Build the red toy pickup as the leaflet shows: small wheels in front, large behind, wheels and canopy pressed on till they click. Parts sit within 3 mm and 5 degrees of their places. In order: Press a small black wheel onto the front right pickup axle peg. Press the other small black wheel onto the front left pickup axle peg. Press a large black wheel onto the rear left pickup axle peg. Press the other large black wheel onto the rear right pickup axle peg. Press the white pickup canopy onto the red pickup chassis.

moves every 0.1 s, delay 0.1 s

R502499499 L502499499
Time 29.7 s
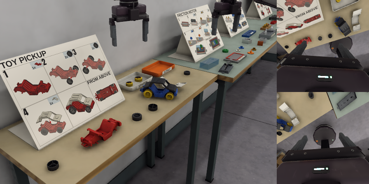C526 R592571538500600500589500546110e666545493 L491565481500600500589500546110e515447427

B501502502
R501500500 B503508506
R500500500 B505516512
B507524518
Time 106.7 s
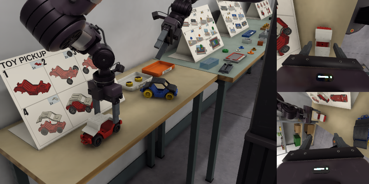C526 R515577488453564439510572568076e620513520 L470617439499600497580500440074e461522371

L501460500e487484501
L501454500e480474504
L500460500500500500500e482474506
L500472499e487480506
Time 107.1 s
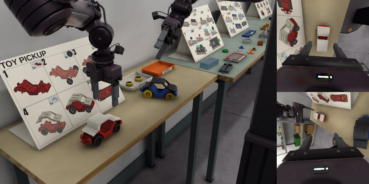C526 R515577488453564439510572568076e620513520 L470599440498600499580501440074e456515371

L501486499e493489504
L501495499
hold
hold
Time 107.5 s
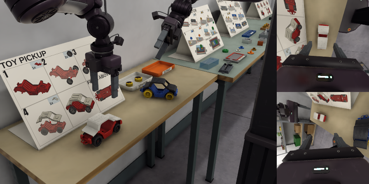C526 R515577488453564439510572568076e620513520 L471594439498600498580500440074e452509372

hold
hold
hold
hold
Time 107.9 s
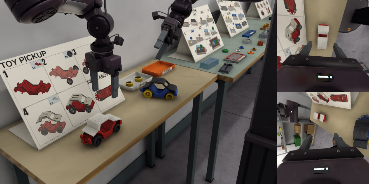C526 R515577488453564439510572568076e620513520 L471594439498600498580500440074e452509372

hold
hold
hold
hold
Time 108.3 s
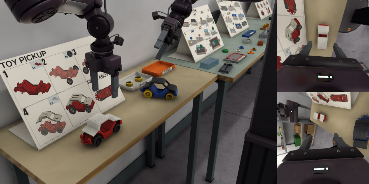C526 R515577488453564439510572568076e620513520 L471594439498600498580500440074e452509372

done
